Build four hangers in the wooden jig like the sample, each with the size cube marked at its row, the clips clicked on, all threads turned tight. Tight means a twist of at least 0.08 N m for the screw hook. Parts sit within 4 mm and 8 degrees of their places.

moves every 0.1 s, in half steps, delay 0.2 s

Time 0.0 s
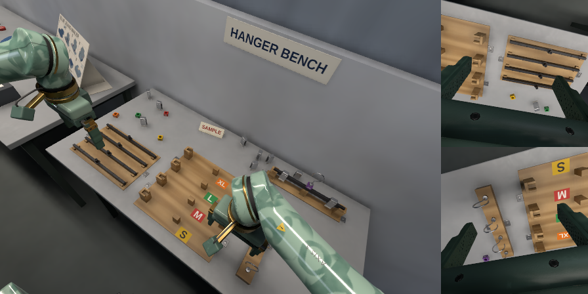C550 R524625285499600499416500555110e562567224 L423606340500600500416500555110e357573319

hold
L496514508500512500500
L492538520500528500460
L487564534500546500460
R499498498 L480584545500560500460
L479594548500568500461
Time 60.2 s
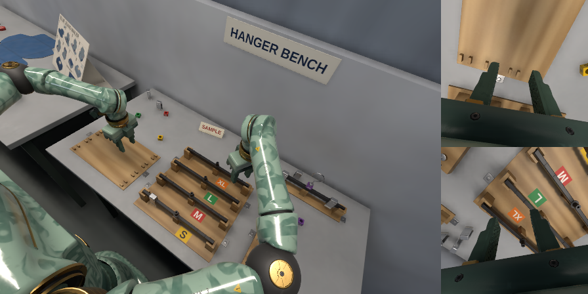C550 R534634333499600499411499454042e535592262 L425658379501600500545500589042e351601386

L428500599501494502500
L428502599501494502500
L428504599503494501500
L429502600502494499500
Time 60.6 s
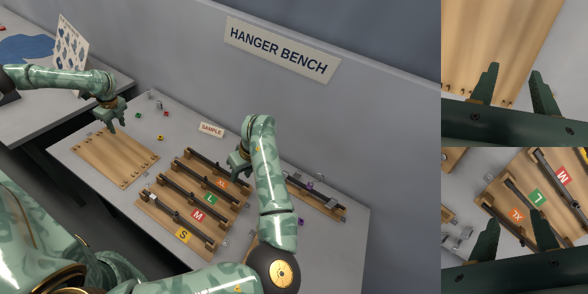C550 R534634333499600499411499454042e535592262 L410658401500600499542501591042e338602384

L428502599502494499500
L428506599
L430506598501496502500
L433508595501494502500
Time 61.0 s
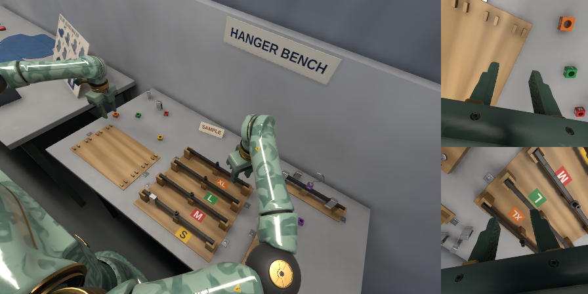C550 R534634333499600499411499454042e535592262 L394659423500600499538501592042e334604383

L439512588503494501500
L450514570502496499500
L466514550
L484510527503498501500
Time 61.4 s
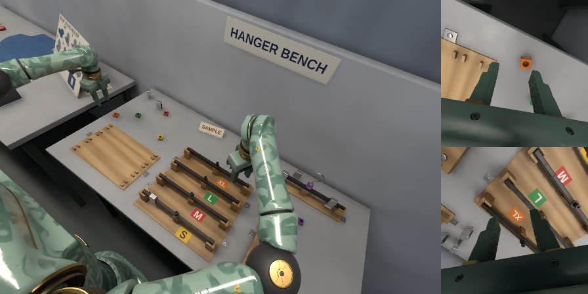C550 R534634333499600499411499454042e535592262 L380661443500600499535501594042e339605384

hold
hold
hold
hold
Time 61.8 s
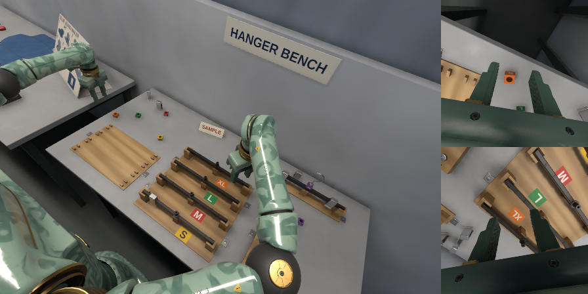C550 R534634333499600499411499454042e535592262 L376663447500600499534501594042e342606384

hold
hold
L502498499
hold
L500498500
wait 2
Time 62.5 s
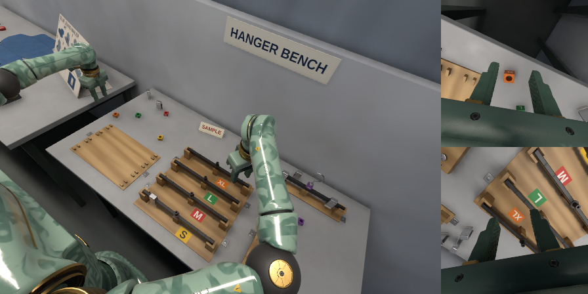C550 R534634333499600499411499454042e535592263 L377663448500600499534501594042e342606385

hold
B502498500
B505495500
B507493500
B509491500
B511489500
